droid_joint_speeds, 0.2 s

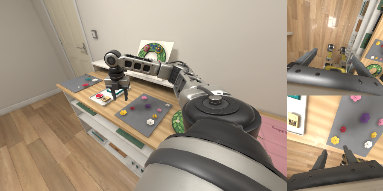R joints 72 66 -62 100 84 -103 91, 433 -359 128, 0 -1 -100, -86 -51 1, 52. L joints 150 22 -120 83 -36 97 -130, 390 106 395, 0 0 -100, 0 -100 0, 110. Torso joints 376. Base. Head -56 35. Camera 90 -73 446, 46 -68 -57, -83 -56 0

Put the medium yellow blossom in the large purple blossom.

[-0.01, -0.01, 0.00, -0.01, -0.01, 0.01, -0.01, 0.53, -0.01, 0.00, 0.00, -0.01, 0.00, 0.00, 0.00, 0.00, 0.000, 0.002, 0.000, 0.00, 0.00, 0.00]
